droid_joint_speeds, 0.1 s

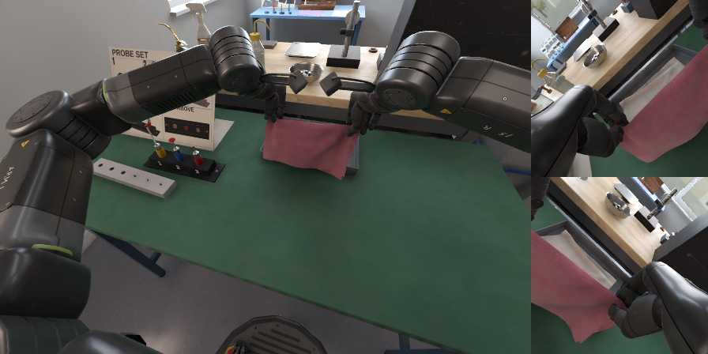R joints 105 27 -84 99 -121 79 -116, 574 -44 999, 12 0 -99, 98 16 12, 0, tips 19 41 121, 19 55 125, 6 46 125, -13 47 122, -28 49 110. L joints 101 43 -79 105 61 -77 54, 575 148 998, 13 -1 -99, -98 16 -13, 0, tips 11 -50 119, 23 -53 126, 4 -62 124, -13 -54 122, -28 -87 110. Torso joints 213. Base. Camera 132 27 1296, 62 22 -75, 29 -96 -3

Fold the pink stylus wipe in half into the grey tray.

[-0.17, -0.21, -0.11, -0.63, -0.31, -0.48, -0.23, 1.00, 0.000, 0.000, 0.000, 0.000, 0.000, 0.000, 0.000, 0.000, 0.000, 0.000, 0.000, 0.000, 0.000, 0.000, 0.000, -0.23, -0.21, -0.03, -0.60, -0.35, 0.50, -0.24, 1.00, 0.000, 0.000, 0.000, 0.000, 0.000, 0.000, 0.000, 0.000, 0.000, 0.000, 0.000, 0.000, 0.000, 0.000, 0.000, 0.000, 0.000, 0.000, 0.00]
